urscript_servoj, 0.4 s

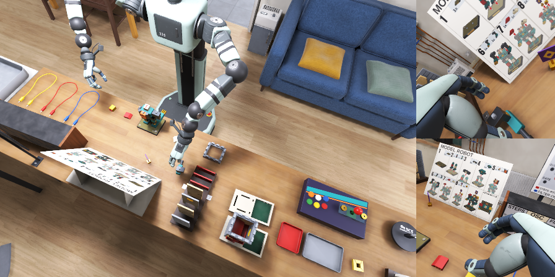R joints 153 50 -6 128 -8 4 -26, 450 -217 204, -1 58 -82, 100 0 -1, 36, tips 13 15 105, 19 64 105, 5 63 106, -8 34 55. L joints 105 44 54 83 35 7 -49, 620 276 125, -1 -7 -100, -100 2 1, 64, tips 12 -2 105, 20 -78 106, 6 -78 105, -8 -34 55. Torso joints 769. Base. Camera 964 521 1154, -43 -13 -89, -40 91 6
servoj([2.6685, 0.8689, -0.0973, 2.2331, -0.1396, 0.0669, -0.4609]) # right
rq_move(141) # right
set_thumb([0.013, 0.015, 0.105]) # right
set_index([0.019, 0.064, 0.105]) # right
set_middle([0.005, 0.063, 0.106]) # right
set_ring([-0.008, 0.034, 0.055]) # right
servoj([1.8315, 0.7689, 0.9421, 1.4527, 0.6124, 0.1294, -0.8597]) # left
rq_move(54) # left
set_thumb([0.012, -0.002, 0.105]) # left
set_index([0.020, -0.078, 0.106]) # left
set_middle([0.006, -0.078, 0.105]) # left
set_ring([-0.008, -0.034, 0.055]) # left
set_torso([0.769])
set_base([0.000, 0.000, 0.0000])

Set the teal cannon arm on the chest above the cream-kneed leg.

servoj([2.6694, 0.8692, -0.0980, 2.2344, -0.1395, 0.0675, -0.4615]) # right
rq_move(140) # right
set_thumb([0.012, 0.015, 0.105]) # right
servoj([1.7798, 0.7342, 0.8969, 1.2526, 0.5341, 0.0173, -0.9715]) # left
rq_move(53) # left
set_index([0.020, -0.077, 0.105]) # left
set_base([0.000, 0.000, -0.0001])
